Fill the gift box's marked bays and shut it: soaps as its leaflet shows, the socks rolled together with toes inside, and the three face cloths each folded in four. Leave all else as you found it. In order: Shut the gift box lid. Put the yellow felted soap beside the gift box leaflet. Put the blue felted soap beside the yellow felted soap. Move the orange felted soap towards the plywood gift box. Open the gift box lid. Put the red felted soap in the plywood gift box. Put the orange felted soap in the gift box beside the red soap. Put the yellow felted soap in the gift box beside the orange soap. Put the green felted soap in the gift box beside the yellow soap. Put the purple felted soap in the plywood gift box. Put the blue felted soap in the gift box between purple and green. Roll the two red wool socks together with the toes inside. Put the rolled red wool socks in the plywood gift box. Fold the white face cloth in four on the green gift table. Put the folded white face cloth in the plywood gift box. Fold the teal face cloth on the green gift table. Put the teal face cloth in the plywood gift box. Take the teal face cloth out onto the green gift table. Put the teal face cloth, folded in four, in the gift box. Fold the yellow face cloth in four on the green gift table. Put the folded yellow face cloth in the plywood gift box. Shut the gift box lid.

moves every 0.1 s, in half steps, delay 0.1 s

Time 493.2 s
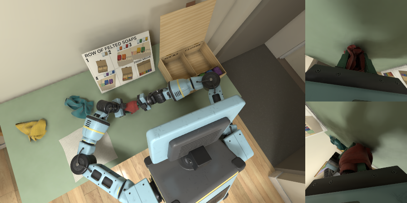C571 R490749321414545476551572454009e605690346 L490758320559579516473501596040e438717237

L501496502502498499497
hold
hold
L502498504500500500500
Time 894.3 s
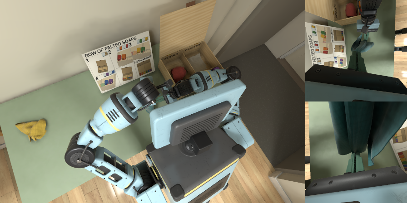C571 R530724326437577490459478589002e637694359 L517666320516592537518534408002e455648254

R520478500514502466500 L449526456487494499500
R520470500511502465500 L449526456486494502500
R520462500509502466500e455438491 L449526456486494502500
R519452499508500466500e458438487 L450528458486494504500
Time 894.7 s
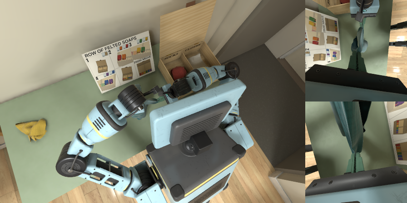C571 R535720326458591498455481588002e627682359 L506672310514595529522525406002e448653246

R519444499506500467500e458438483 L452532457487494505500
R517438499507502469500 L455538460485492506500
R514434498506504474500 L457542464485494506500
R510430498503504477500 L461552469485496506500
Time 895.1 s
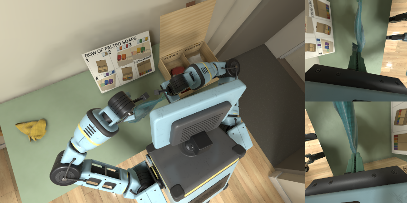C571 R539706326484599503452489587002e618669356 L494680300509598518527515405002e442657239

R508428499501504482500 L468554475485496506500
R506444500501504487500 L477544481489496505500
R504462500501502491500 L485530489493496503500
R503480501500502496500e495482489 L493516494
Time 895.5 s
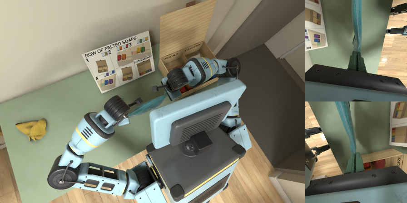C571 R541692325497600504454495589002e612660351 L487690295504599510529508405002e438663235

L499504498498500501500e503494497
Le504492498
L501498502
hold
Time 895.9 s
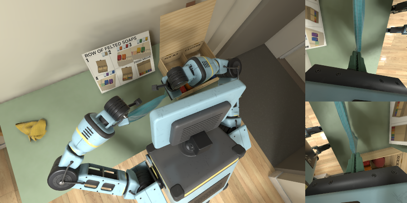C571 R541691325498600504455495589002e611657350 L487691295504600509529507405002e438663234

hold
hold
hold
hold
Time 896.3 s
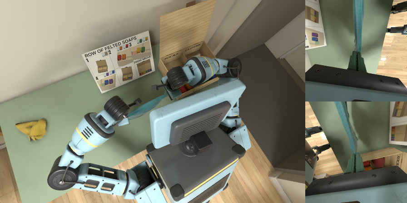C571 R541691325498600504455495589002e611657350 L487692295504600509529507405002e438663234

hold
hold
hold
hold
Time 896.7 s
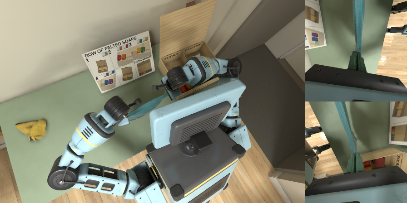C571 R541691325498600504455495589002e611657350 L487692295504600509529507405002e438663234

hold
hold
hold
hold
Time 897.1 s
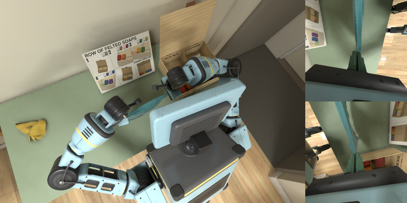C571 R541691325498600504455495589002e611657350 L487692295504600509529507405002e438663234

hold
hold
hold
hold
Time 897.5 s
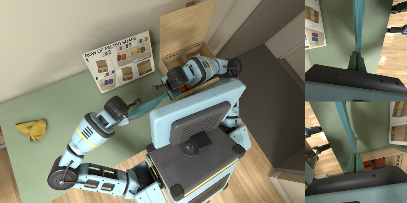C571 R541691325498600504455495589002e611657350 L487692295504600509529507405002e438663234

hold
hold
hold
hold
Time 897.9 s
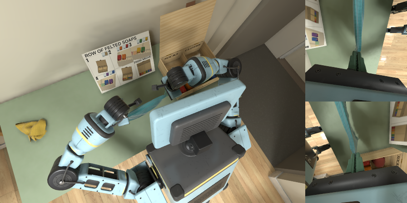C571 R541691325498600504455495589002e611657350 L487692295504600509529507405002e438663234

hold
hold
hold
hold
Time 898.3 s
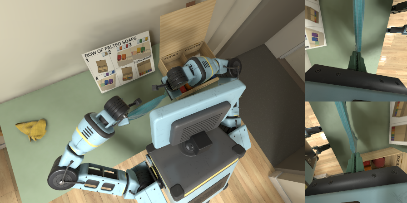C571 R541691325498600504455495589002e611657350 L487692295504600509529507405002e438663234

hold
R498512501500498500500 L500512500499498503500
R499524503 L498524501499496503500
R497532508500498500500 L496534506497496503500
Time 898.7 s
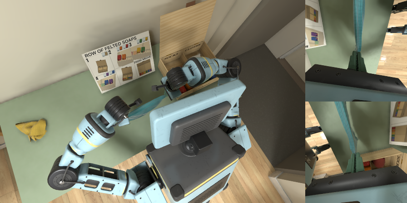C571 R541693325498600504454495589002e611658350 L487693295503600508530507405002e438663234

R494538511 L493540509497494503500
R491538515500498500500 L491540515499496503500
R489536520 L488536518
R487532525 L486534523
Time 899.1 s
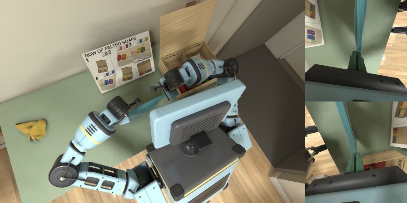C571 R539700328498600504453495588002e611663352 L485702297500600507533506406002e437666236

R484528529 L484530529
R482524529 L483526531
R481522532e494508502 L481522532
R481520532 L481520532
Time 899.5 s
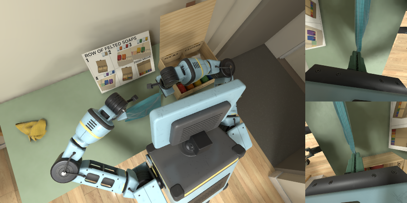C571 R536707335498600504453495588002e610667354 L481708304500600507533506406002e437670239

R481518532 L480518535
R483522531 L480522535
R483524531 L483524531500498500500
R483526531 L482526529
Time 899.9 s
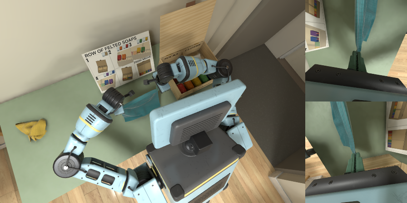C571 R532711342498600504453495588002e608670355 L477713311500600507533506406002e437672242

R484528529503500501500 L482526529500498500500
R483530527 L484528529e504506514
R483528527 L484528529500498500500
R485528526 L484528529502496499500
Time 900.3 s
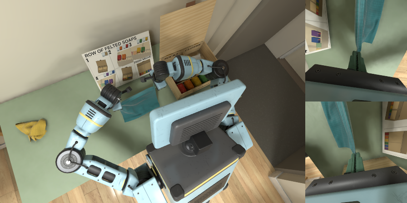C571 R529717348498600505453494588002e606674355 L474718317501600506534506406002e438675246

R486530528 L485532526
R487532525 L485532526500498500500
R486532523e494512500 L485532526
R486532523 L487532525500496500500
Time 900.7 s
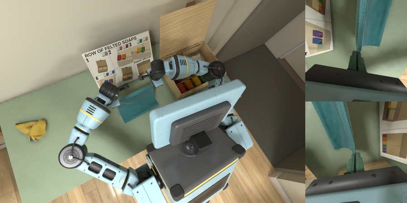C571 R525724354498600505453495588002e603678356 L470726324501600507536506407002e438678249

R488534523 L486534523
R488536523 L488534523500498500500
R488532523 L488534523500498500500
R492526516 L490526517
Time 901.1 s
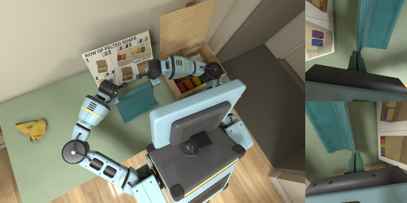C571 R523731359498600505453494588002e601681356 L468733328501600507538506408002e439681253

R493518509 L493518509501498502500
R497508503 L498508505
hold
L500500500
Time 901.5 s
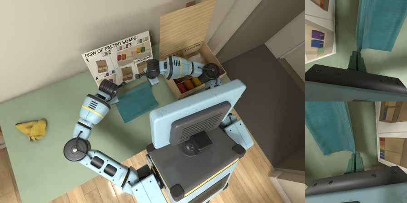C571 R521735362498600505453494588002e599684356 L466737331500600507539507408002e440683255

R500500500
hold
hold
R496500506 L496500506
R493502514 L492500512499498498500
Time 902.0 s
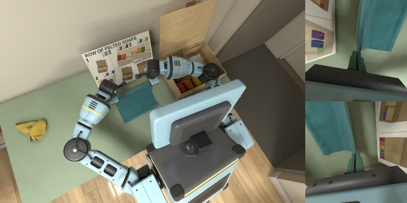C571 R521735362498600505453494588002e600684356 L466737331500600507539507408002e440683255

R488502518 L488502518
R486502523 L485502521
R486502523 L486500523
R486500523 L486500523502498499500
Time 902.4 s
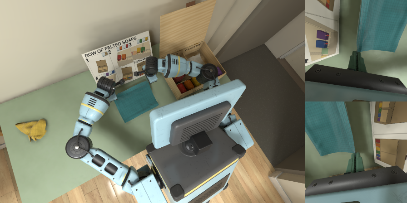C571 R518736366498600505453495588002e597685355 L463737335501600506540506409002e441684257

R488500518 L488500518
R492500512 L492500512
hold
R499500503
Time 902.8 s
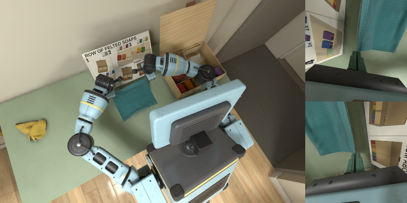C571 R516736370498600505453495588002e594685354 L461738339501600507541506409002e443684260

hold
hold
hold
R505498491e507490501 L505498491
R512496482 L510496483
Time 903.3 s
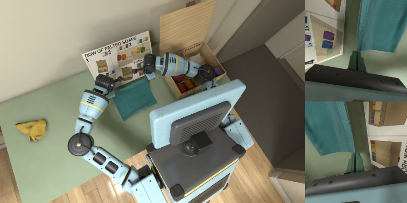C571 R516736370498600505453495588002e594685354 L462738339501600507541506409002e443684260

R516496476 L515496474
R518498471498500501500 L518500471498498501500
R517500469 L519502468
R517504469 L521504467
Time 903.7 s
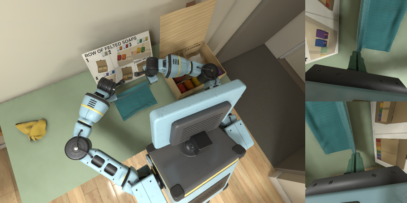C571 R520735364497600505453494588002e598684355 L465737333500600507541506409002e441684256

R519508468 L519508468
R518512471 L517512469e491496480
R518514471 L517514469500500500500
R518514471499500498500 L518514471500502500500
